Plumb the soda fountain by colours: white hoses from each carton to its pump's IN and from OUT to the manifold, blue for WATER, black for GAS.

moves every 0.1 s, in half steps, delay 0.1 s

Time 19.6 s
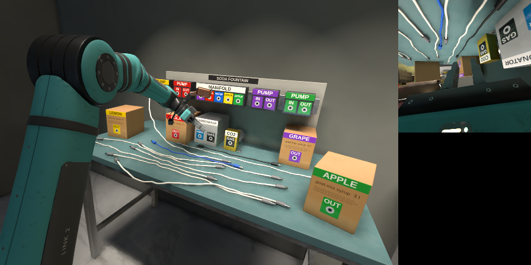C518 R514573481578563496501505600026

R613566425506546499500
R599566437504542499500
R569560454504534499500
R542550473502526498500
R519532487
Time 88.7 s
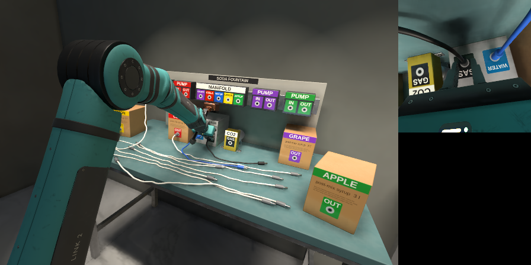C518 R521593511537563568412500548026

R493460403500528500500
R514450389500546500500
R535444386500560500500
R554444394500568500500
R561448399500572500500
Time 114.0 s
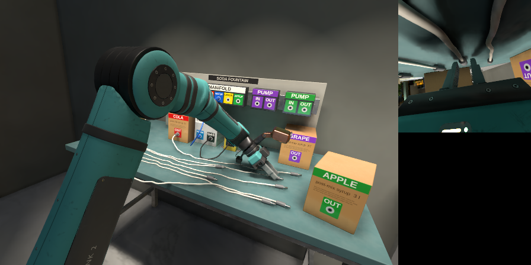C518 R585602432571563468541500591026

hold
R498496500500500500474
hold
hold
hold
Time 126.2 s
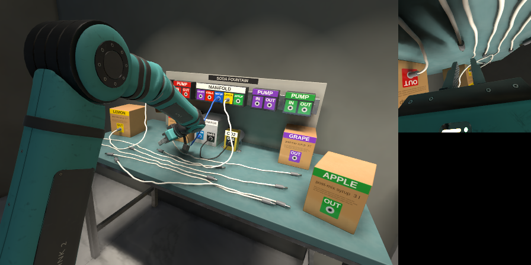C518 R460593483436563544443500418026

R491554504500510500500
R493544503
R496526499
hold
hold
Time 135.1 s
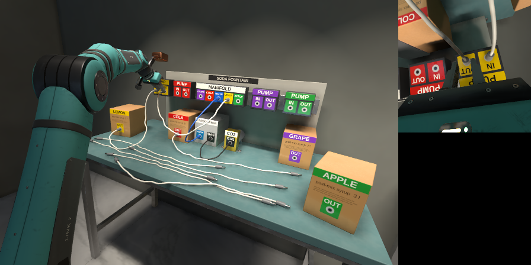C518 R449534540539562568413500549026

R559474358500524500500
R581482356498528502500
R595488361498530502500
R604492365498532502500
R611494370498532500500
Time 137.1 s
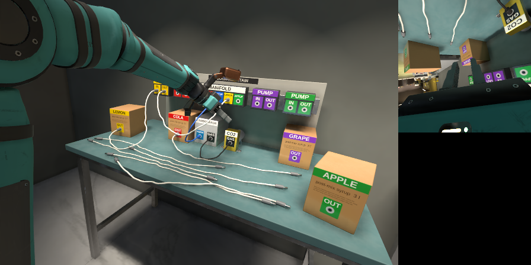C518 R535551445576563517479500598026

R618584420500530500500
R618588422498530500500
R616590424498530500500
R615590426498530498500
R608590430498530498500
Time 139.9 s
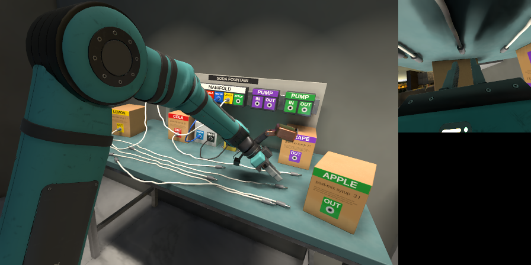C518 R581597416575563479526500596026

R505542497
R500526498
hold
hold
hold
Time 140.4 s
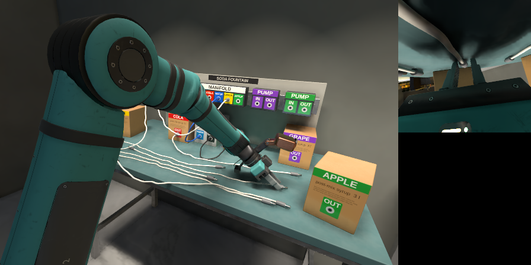C518 R582603416574563478528500596026

R498496498500500500474
hold
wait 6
R498494500
R503476496
R507454493
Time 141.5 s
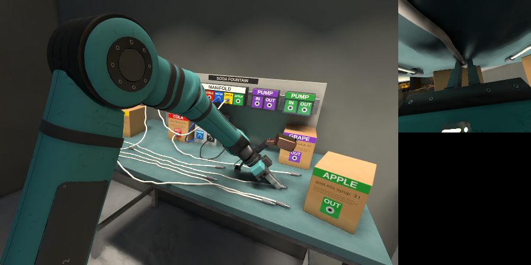C518 R582603416574563478528500596013

R512420488500498498500
R515392482500496498500
R515366476500490498500
R512350470502484500500
R504340466502476500500
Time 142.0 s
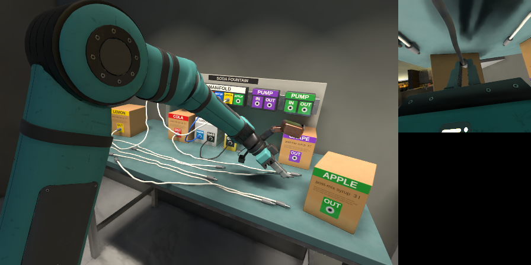C518 R585587413575563480526500597013

R501338462500472498500
R497338459500468498500
R493342462500464498500
R480342474500460498500
R464344495500458498500
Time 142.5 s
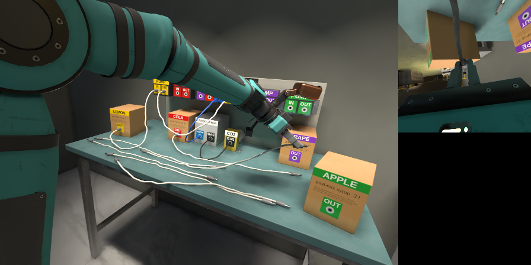C518 R585554405577563495506500600013

R441360532500454498500
R423382567502454500500
R407412597502454500500
R397436615502456500500
R393456627502460500500
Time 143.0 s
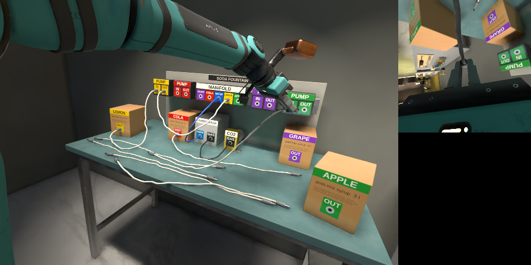C518 R572526415574563522471500596013

R393472631500462500500
R392482635500462500500
R392492635500462500500
R392500635502462500500
R392508635502462502500
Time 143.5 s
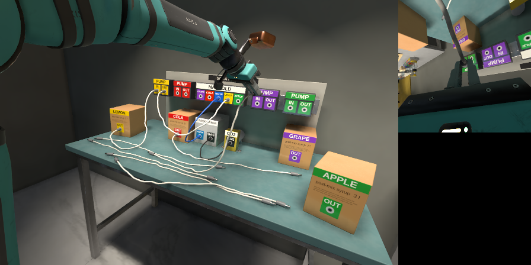C518 R552520440567563540448501586013

R394518635502462502500
R394524635502462502500
R396532633502464502500
R396538633500464500500
R400542634500466500500
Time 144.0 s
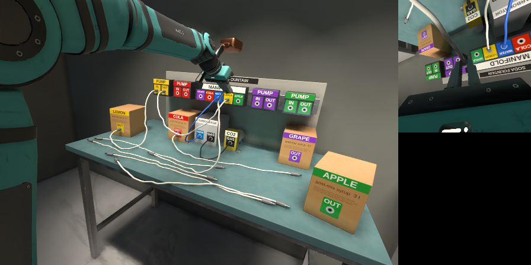C518 R531524468554563556427500569013

R406544635500466500500
R421544630502470502500
R438540619502476502500
R460534596502484502500
R478528573
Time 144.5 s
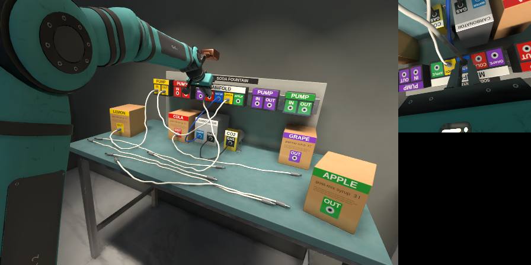C518 R512533498539563567413500550013

R492516543
hold
hold
hold
hold
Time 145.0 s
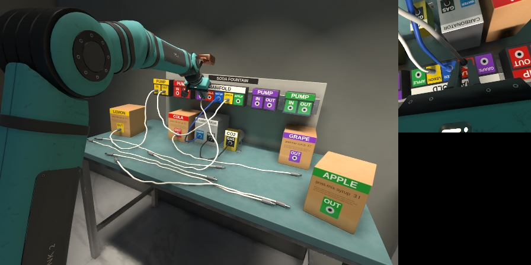C518 R510536505537563568412500548013

hold
R500498498
R503498496
hold
hold
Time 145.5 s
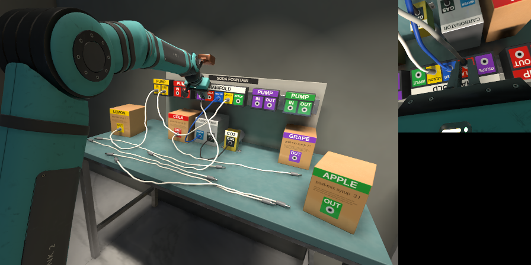C518 R510536505537563568412500548013

hold
hold
hold
hold
R507502516
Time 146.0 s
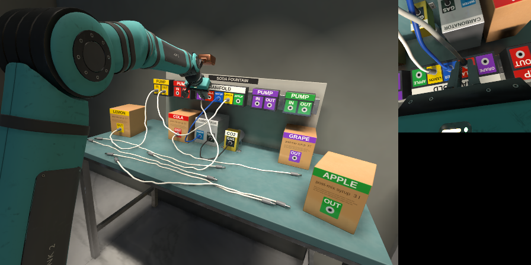C518 R511536505537563568412500548013

R515504531
R518506536
R515502529
R511498520
R509496516502500498500
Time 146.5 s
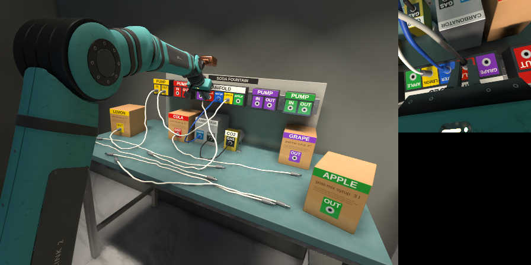C518 R513538510537563568412500548013

R511498520505500497500
R513500527505500495500
R517500532501500484500
R515500531495500471500
R515500531489500461500
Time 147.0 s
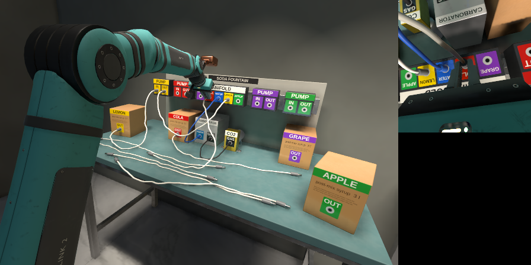C518 R515537513540562567413504548013

R515500531489498459500
R511500526493498470500
hold
R514500525
hold
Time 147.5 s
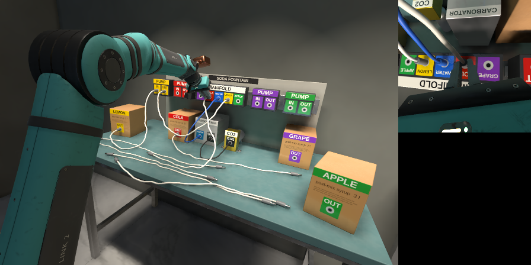C518 R515537514552560561416525547013

hold
R514500525515496507500
R514502525521496520500
R514500525527496531500
R514500523528498534500
R509500516520500526500
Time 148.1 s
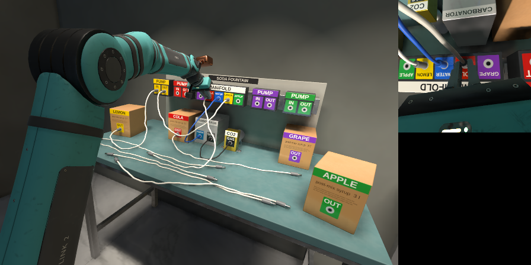C518 R515537514543562566413511547013

R505498507510500514500
R498498500501500506500
R495496493497500504500
R497498495
R498498500500500502500
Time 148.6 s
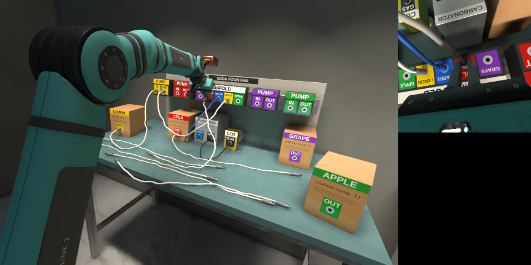C518 R515537514537563568412501548013

R500498500
hold
hold
R500498500500500500513
R498498500
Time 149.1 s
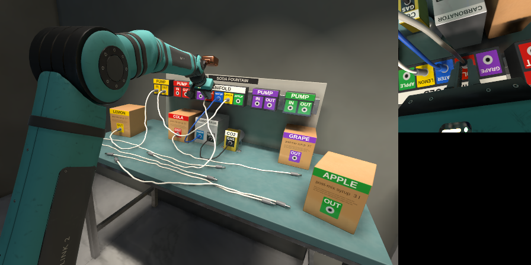C518 R515537514537563568412500548026

hold
hold
R494490489
R488482475
R470474454500494500500
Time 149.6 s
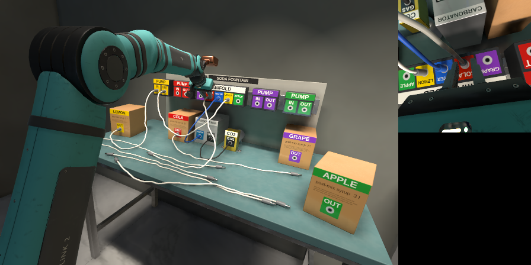C518 R514537513537563568412500548026

R449472432500484500500
R426484415500470502500
R404500403500456502500
R390522401500444502500
R383538405500436500500
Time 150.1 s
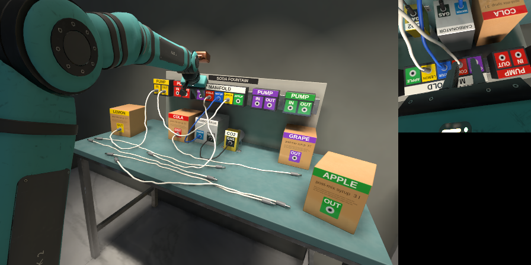C518 R501534499524563574405500531026

R384552414500432500500
R388562423500430500500
R393574431500428502500
R395586440500428502500
R400598449500428502500
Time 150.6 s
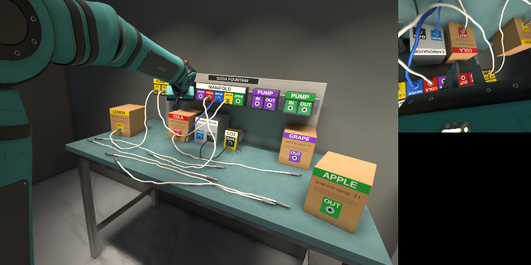C518 R476549481484563576402501478026

R404608458500430502500
R408620467500430502500
R414628472499430504500
R421628477499432504500
R432622481500438502500
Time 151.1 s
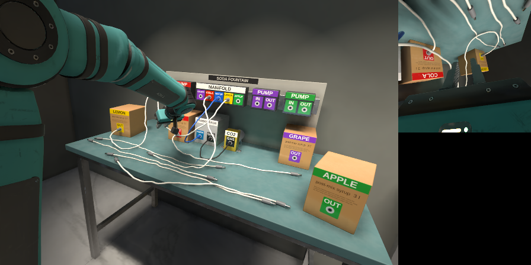C518 R459571474452563561422501438026

R448602486500448502500
R467582490498462502500
R483554495498476502500
R494530497
hold
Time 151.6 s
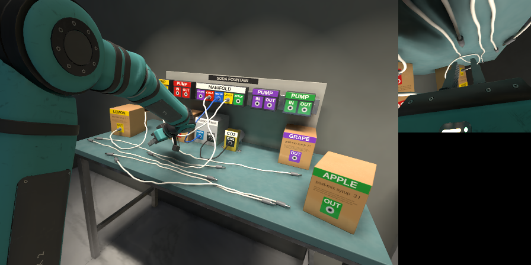C518 R450590472436563544444500417026

R498500498500498500500
hold
hold
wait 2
R498512502500502500494
R495528503500506500500
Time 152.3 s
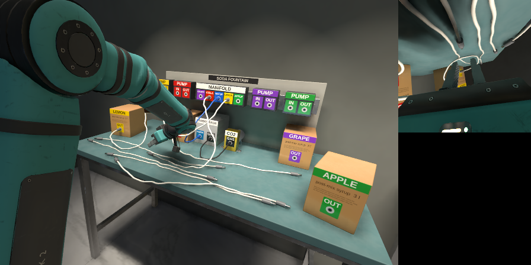C518 R450590472435563543445500417026

R493546507500508500500
R491554506500508500500
R493552503
R496544501
R498526500
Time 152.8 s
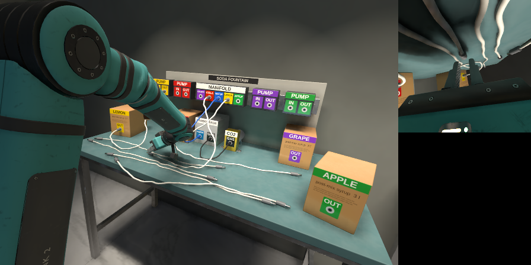C518 R449599473437563546441500419020

hold
hold
hold
R498504498498500500480
hold
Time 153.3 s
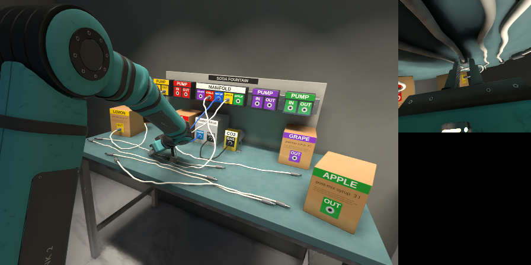C518 R449602474437562546441501419020

hold
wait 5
R498494498
R498474498
R500444500498506500500
R503408507500516500500
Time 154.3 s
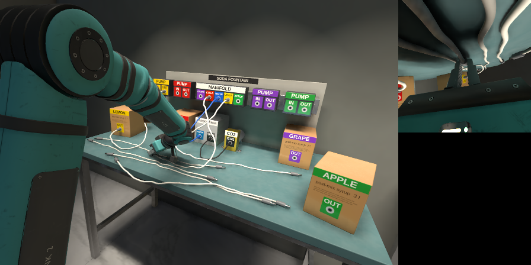C518 R449601474437563546441500419013

R510378514500530500500
R514358523502546500500
R519352532502558500500
R521350538502566498500
R524358545502570498500
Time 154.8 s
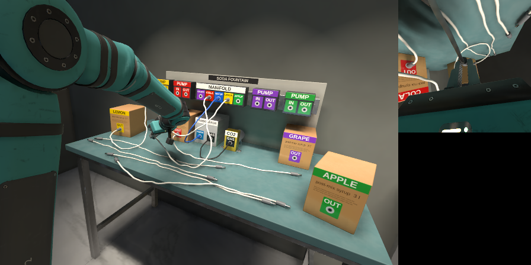C518 R451578477449563558424499435013

R527366552502570498500
R530382556502570498500
R534398561502566498500
R535412565502562498500
R537424574504560499500
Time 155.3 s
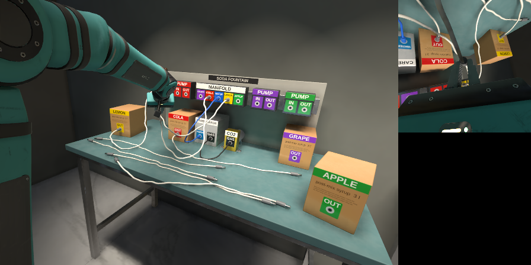C518 R457552488483564575402500478013

R540434579504560499500
R545440588502562498500
R552446595502564498500
R561454601502560498500
R567468600502554498500
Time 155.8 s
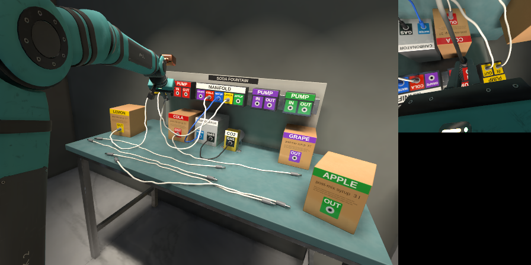C518 R465538505516563576402500522013

R566482585500542498500
R559498564500526498500
R544504539
R525504517
hold
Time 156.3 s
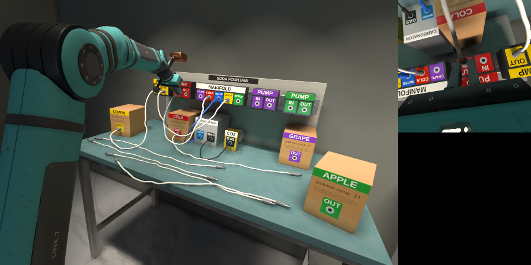C518 R478535522537563569412500547013

hold
hold
hold
hold
R510500514
